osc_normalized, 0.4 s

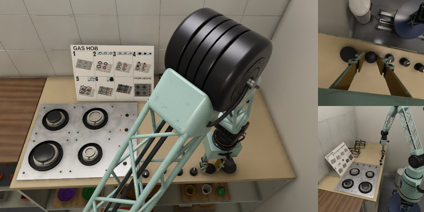R 450 -476 22, 0 0 -100, -9 100 0, 48. Camera 30 -202 1005, 61 -4 -79, -3 -100 3

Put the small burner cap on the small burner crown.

[0.010, 0.089, 0.220, 0.000, 0.000, 0.000, 0.50]
